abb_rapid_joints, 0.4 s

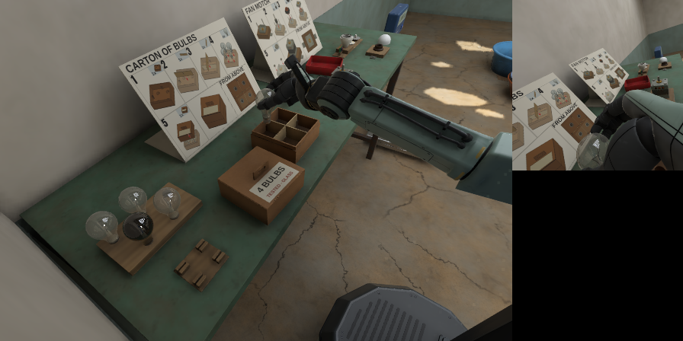R joints 6 -7 105 -35 -41 105, 629 -111 167, 81 16 -57, 22 -97 4, 51, tips 19 20 149, 31 90 150, 8 91 150, -13 51 67. Torso joints 785. Camera 246 413 546, 46 -54 -71, -80 -60 -6
MoveAbsJ [5.5,-7.4,104.7,-35.5,-40.8,105.5], vmax, fine, tool0;
g_MoveTo 50.8;
Set_thumb [19.4,20.3,148.7];
Set_index [30.6,89.6,149.7];
Set_middle [8.4,90.7,149.8];
Set_ring [-13.4,51.4,67.3];
Set_torso [785.4];

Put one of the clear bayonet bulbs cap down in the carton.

MoveAbsJ [4.9,-7.1,101.6,-40.8,-40.8,111.6], vmax, fine, tool0;
g_MoveTo 35.9;
Set_thumb [20.3,33.2,147.4];
Set_index [29.9,83.4,148.7];
Set_middle [8.3,84.5,148.6];
Set_ring [-13.3,50.6,67.8];
